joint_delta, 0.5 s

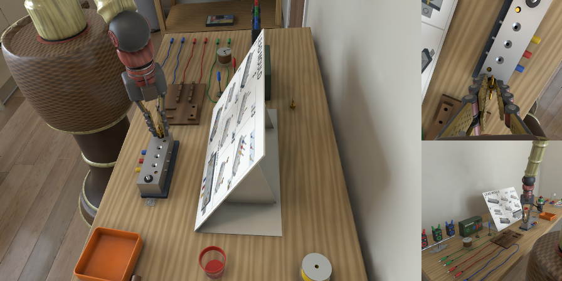R joints 38 18 37 92 0 33 18, 458 -329 80, 0 1 -100, -83 -56 0, 13. Torso joints 294. Camera 788 -915 672, -22 67 -71, 97 21 -10

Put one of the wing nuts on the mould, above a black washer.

R499501499500500502747511
